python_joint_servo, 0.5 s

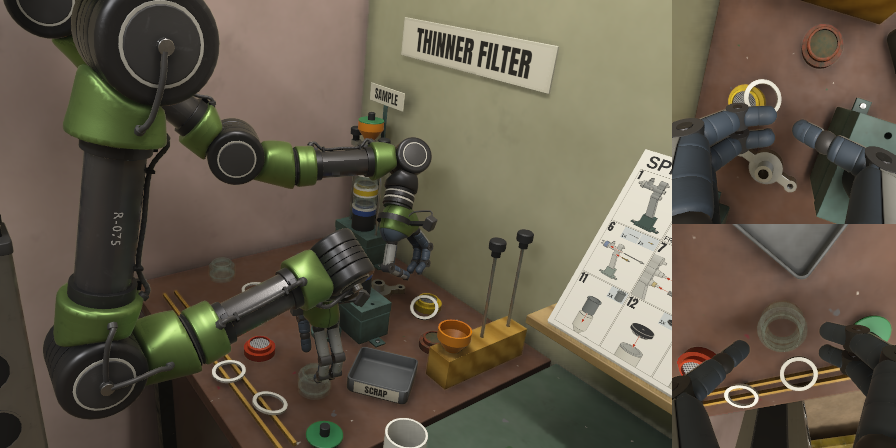R joints 2 -19 124 40 -96 106, 349 -159 61, 0 0 -100, -17 -99 0, 64, tips 0 -41 140, 12 40 141, -12 40 141. L joints -19 41 51 33 -112 31, 633 -65 98, 16 -29 -94, -97 -22 -10, 14, tips 0 16 130, 12 -15 130, -12 -15 131. Torso joints 659. Base. Camera -112 -847 695, 52 74 -42, 83 -56 5
right.servo_j([0.029, -0.327, 2.158, 0.695, -1.682, 1.845])
right.gripper.move(0.064)
right.move_thumb(0.000, -0.041, 0.140)
right.move_index(0.012, 0.040, 0.141)
right.move_middle(-0.012, 0.040, 0.141)
left.servo_j([-0.337, 0.714, 0.892, 0.583, -1.955, 0.550])
left.gripper.move(0.014)
left.move_thumb(0.000, 0.016, 0.130)
left.move_index(0.012, -0.015, 0.130)
left.move_middle(-0.012, -0.015, 0.131)
torso.move(0.659)
base.move(0.000, 0.000, 0.000)

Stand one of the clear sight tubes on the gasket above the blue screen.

right.gripper.move(0.063)
right.move_thumb(0.000, -0.040, 0.140)
right.move_middle(-0.012, 0.039, 0.141)
left.servo_j([-0.319, 0.582, 1.096, 0.720, -1.813, 0.922])
